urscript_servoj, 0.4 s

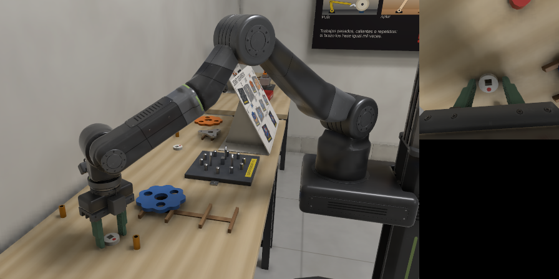R joints -46 66 49 0 64 69, 578 446 14, 1 1 -100, -39 -92 -1, 49. Torso joints 485. Base. Camera 184 1013 494, 26 -90 -35, -96 -27 0
servoj([-0.8056, 1.1490, 0.8588, 0.0005, 1.1237, 1.2037])
rq_move(141)
set_torso([0.485])
set_base([0.000, 0.000, 0.0000])

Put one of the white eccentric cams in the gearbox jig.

servoj([-0.8059, 1.1504, 0.8564, 0.0000, 1.1269, 1.2040])
rq_move(202)
set_base([0.000, 0.000, 0.0002])
